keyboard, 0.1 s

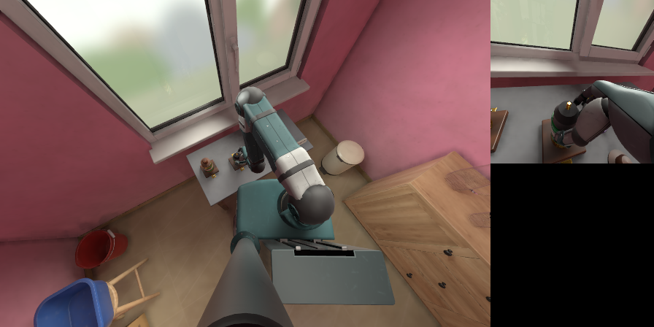R -43 930 409, -50 87 6, 11 0 99, 37, tips 16 11 124, 15 82 125, 6 44 72. Camera 1023, 0 93 36, 100 0 0

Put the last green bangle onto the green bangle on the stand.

> d4 r1 s1 e1 thumb 0 -2 0 index 0 2 0
